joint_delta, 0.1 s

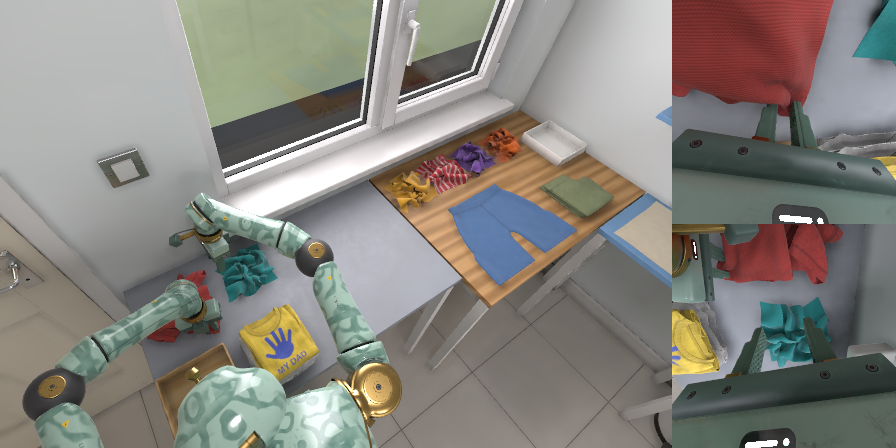R joints 120 14 -89 56 -118 118 88, 668 -97 150, -2 9 -100, 100 9 -1, 48. L joints 121 10 -110 86 129 -80 80, 558 -6 16, -2 -11 -99, -23 -97 11, 17. Torso joints 137. Base. Camera 47 -44 1049, 49 -37 -79, -55 -83 5

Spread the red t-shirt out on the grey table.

R500499500498500500499500 L499492497495502497503495 B500500500
